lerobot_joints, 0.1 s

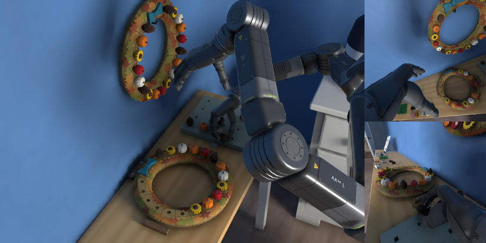R joints 56 72 -64 93 130 -42 -27, 487 -287 48, -14 57 -81, 89 43 15, 29, tips 15 24 124, 23 68 125, 6 68 125, -10 40 66, -22 39 59. L joints 137 9 -79 71 88 -101 62, 500 -13 482, 0 0 -100, -100 0 0, 96, tips 15 12 123, 21 -106 124, 4 -106 125, -13 -107 122, -28 -104 102. Torso joints 195. Base. Camera 315 853 1139, 21 -72 -66, -97 -23 -5
{"right_j1.pos": 56.4, "right_j2.pos": 72.5, "right_j3.pos": -63.7, "right_j4.pos": 93.3, "right_j5.pos": 130.2, "right_j6.pos": -41.6, "right_j7.pos": -26.7, "right_grip.pos": 30, "right_thumb_x.pos": 14.9, "right_thumb_y.pos": 24.4, "right_thumb_z.pos": 124.1, "right_index_x.pos": 23.3, "right_index_y.pos": 68.3, "right_index_z.pos": 125.3, "right_middle_x.pos": 6.5, "right_middle_y.pos": 67.8, "right_middle_z.pos": 125.3, "right_ring_x.pos": -9.7, "right_ring_y.pos": 40.2, "right_ring_z.pos": 65.5, "right_little_x.pos": -21.7, "right_little_y.pos": 39.1, "right_little_z.pos": 59.2, "left_j1.pos": 137.1, "left_j2.pos": 9.2, "left_j3.pos": -78.8, "left_j4.pos": 71.0, "left_j5.pos": 87.9, "left_j6.pos": -101.5, "left_j7.pos": 61.8, "left_grip.pos": 100, "left_thumb_x.pos": 15.1, "left_thumb_y.pos": 12.0, "left_thumb_z.pos": 123.1, "left_index_x.pos": 21.1, "left_index_y.pos": -105.7, "left_index_z.pos": 124.2, "left_middle_x.pos": 4.0, "left_middle_y.pos": -106.2, "left_middle_z.pos": 125.3, "left_ring_x.pos": -12.5, "left_ring_y.pos": -106.9, "left_ring_z.pos": 121.6, "left_little_x.pos": -28.1, "left_little_y.pos": -104.4, "left_little_z.pos": 102.2, "t1.pos": 195.3, "forward.pos": 0.0, "left.pos": 0.0, "turn_left.pos": 0.0}

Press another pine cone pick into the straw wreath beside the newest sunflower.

{"right_j1.pos": 56.2, "right_j2.pos": 72.3, "right_j3.pos": -63.9, "right_j4.pos": 93.1, "right_j5.pos": 130.2, "right_j6.pos": -41.7, "right_j7.pos": -26.7, "right_grip.pos": 22, "right_thumb_x.pos": 14.9, "right_thumb_y.pos": 27.4, "right_thumb_z.pos": 124.1, "right_index_x.pos": 23.3, "right_index_y.pos": 63.3, "right_index_z.pos": 125.3, "right_middle_x.pos": 6.5, "right_middle_y.pos": 62.8, "right_middle_z.pos": 125.3, "right_ring_x.pos": -9.6, "right_ring_y.pos": 40.2, "right_ring_z.pos": 65.4, "right_little_x.pos": -21.6, "right_little_y.pos": 39.1, "right_little_z.pos": 59.1, "left_j1.pos": 137.0, "left_j2.pos": 9.1, "left_j3.pos": -78.8, "left_j4.pos": 70.9, "left_j5.pos": 87.9, "left_j6.pos": -101.4, "left_j7.pos": 61.7, "left_grip.pos": 100, "left_thumb_x.pos": 15.1, "left_thumb_y.pos": 12.0, "left_thumb_z.pos": 123.1, "left_index_x.pos": 21.1, "left_index_y.pos": -105.7, "left_index_z.pos": 124.2, "left_middle_x.pos": 4.0, "left_middle_y.pos": -106.2, "left_middle_z.pos": 125.3, "left_ring_x.pos": -12.5, "left_ring_y.pos": -106.9, "left_ring_z.pos": 121.6, "left_little_x.pos": -28.1, "left_little_y.pos": -104.4, "left_little_z.pos": 102.2, "t1.pos": 195.1, "forward.pos": 0.0, "left.pos": -0.1, "turn_left.pos": 0.0}
